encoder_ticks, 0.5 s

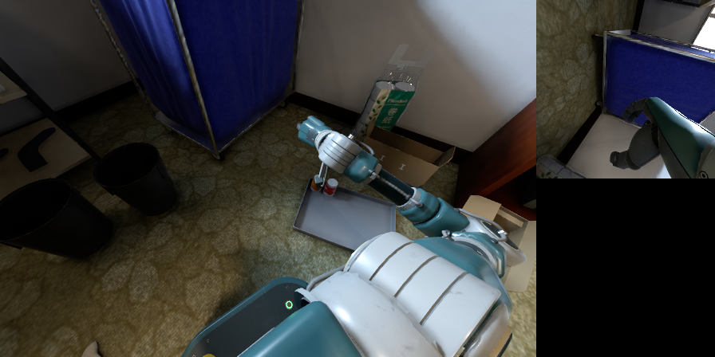R joints -24 57 23 131 10 -60 -18, 461 -453 420, 38 -81 -44, 90 44 -2, 64, tips 15 7 125, 24 87 126, 6 86 125, -10 40 66, -22 39 59. Torso joints 116. Base. Head -32 52. Camera 114 -43 830, 52 -32 -79, -53 -85 0
1772,2697,2311,3540,2164,1365,1842,64,15,7,125,24,87,126,6,86,125,-10,40,66,-22,39,59,116,0,0,2048,1684,2639

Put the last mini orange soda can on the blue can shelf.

1914,2564,2135,3385,1931,1299,1961,66,15,6,125,24,88,126,6,88,125,-10,40,66,-21,39,59,116,0,0,2048,1685,2639
